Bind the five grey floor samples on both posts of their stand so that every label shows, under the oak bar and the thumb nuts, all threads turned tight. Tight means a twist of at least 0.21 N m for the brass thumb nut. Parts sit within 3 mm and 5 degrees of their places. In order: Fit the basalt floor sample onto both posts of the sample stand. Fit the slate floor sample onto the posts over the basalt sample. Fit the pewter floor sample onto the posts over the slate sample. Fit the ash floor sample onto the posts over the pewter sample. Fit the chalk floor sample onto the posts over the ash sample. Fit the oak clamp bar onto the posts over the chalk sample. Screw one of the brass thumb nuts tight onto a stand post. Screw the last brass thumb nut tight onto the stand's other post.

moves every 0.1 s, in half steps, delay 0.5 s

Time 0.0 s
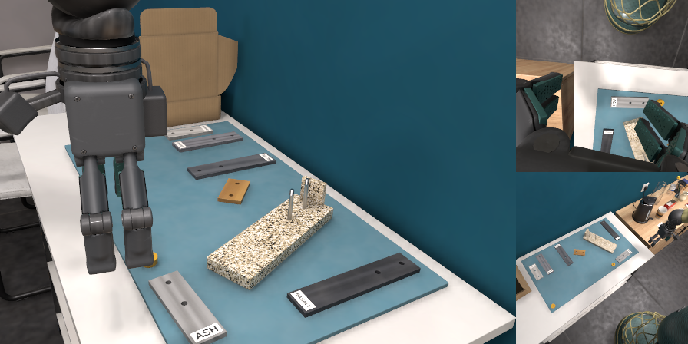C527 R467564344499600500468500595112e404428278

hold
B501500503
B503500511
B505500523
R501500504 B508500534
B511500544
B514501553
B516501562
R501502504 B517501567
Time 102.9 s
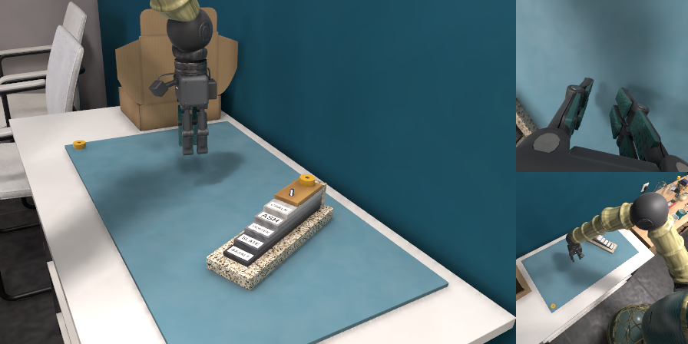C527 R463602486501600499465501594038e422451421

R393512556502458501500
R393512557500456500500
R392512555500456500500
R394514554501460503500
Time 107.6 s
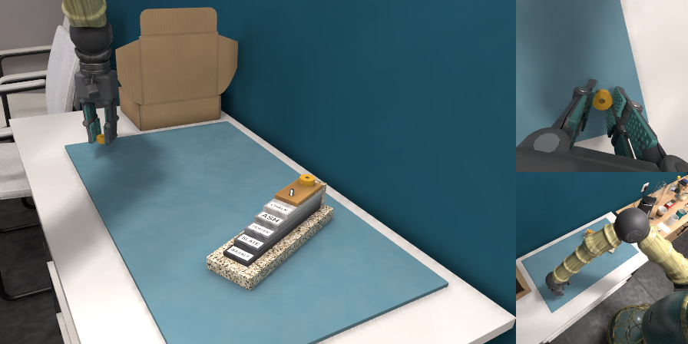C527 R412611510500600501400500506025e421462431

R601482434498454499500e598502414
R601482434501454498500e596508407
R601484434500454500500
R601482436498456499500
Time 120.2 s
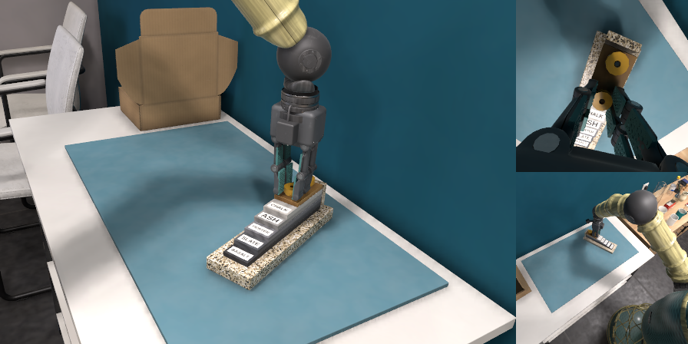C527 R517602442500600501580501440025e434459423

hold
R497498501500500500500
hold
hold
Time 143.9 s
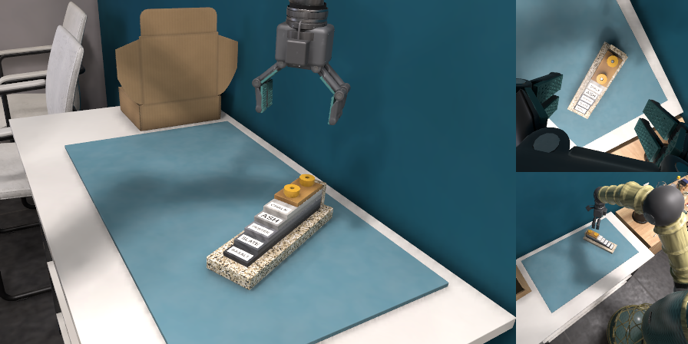C527 R516569443500600501594500465111e420444413

R500500500
hold
R500500500
hold
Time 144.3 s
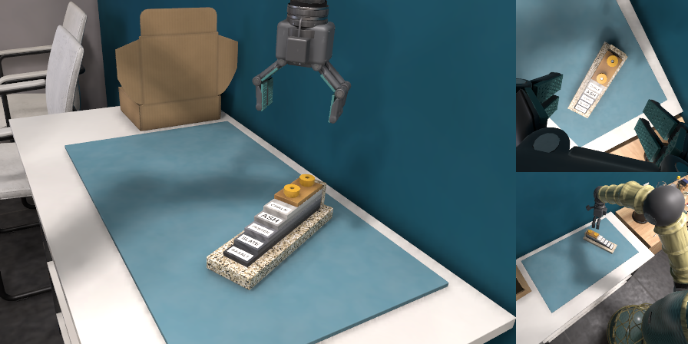C527 R517568443500600501594500465111e420444413

hold
hold
hold
hold
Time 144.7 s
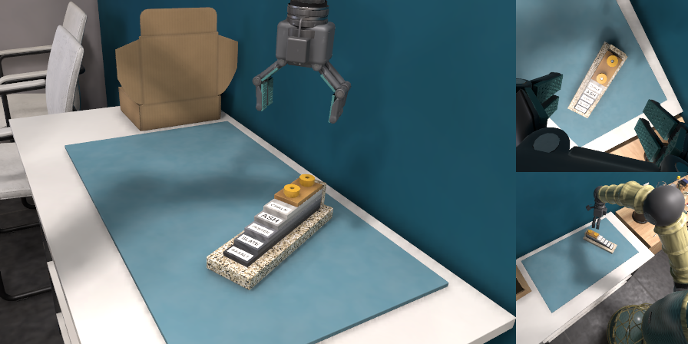C527 R517568443500600501594500465111e420444413

hold
hold
hold
hold
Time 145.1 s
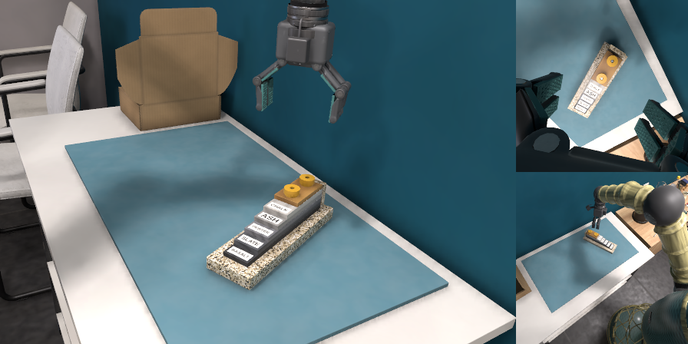C527 R517568443500600501594500465111e420444413

done
